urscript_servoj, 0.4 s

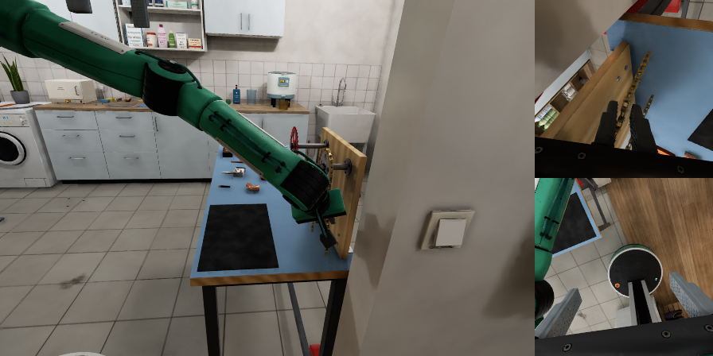R joints 103 14 -78 97 -75 103 -93, 500 33 1403, 0 0 -100, 0 -100 0, 110. L joints 70 5 -101 31 43 -72 -42, 831 246 993, 35 60 -72, -92 9 -37, 16. Torso joints 873. Camera 724 -326 1350, -7 91 -40, 100 9 3
servoj([1.7975, 0.2366, -1.3609, 1.6957, -1.3158, 1.7991, -1.6302]) # right
rq_move(0) # right
servoj([1.2237, 0.0832, -1.7649, 0.5422, 0.7527, -1.2574, -0.7357]) # left
rq_move(217) # left
set_torso([0.873])

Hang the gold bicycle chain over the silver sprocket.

servoj([1.2305, 0.0909, -1.7641, 0.5702, 0.7509, -1.2741, -0.7253]) # left
rq_move(175) # left
